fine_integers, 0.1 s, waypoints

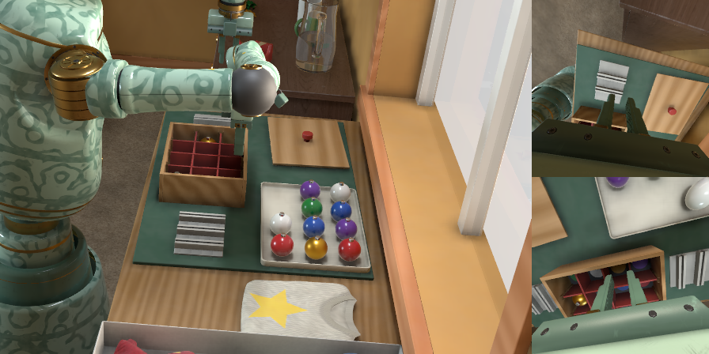R 459 -80 880, 0 1 -100, -28 -96 -1, 24. L 510 239 958, 0 0 -100, 96 -28 0, 20. Base. Camera -31 -1631 1768, 29 81 -51, 95 -29 9
45917,-7992,88048,-31033,4436,2,2435,51047,23888,95799,25144,18817,-63,2042,0,0,0

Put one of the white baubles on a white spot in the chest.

47691,-15368,88096,-31038,4519,134,2435,51081,23872,95742,25127,18927,-46,2042,8,-64,0
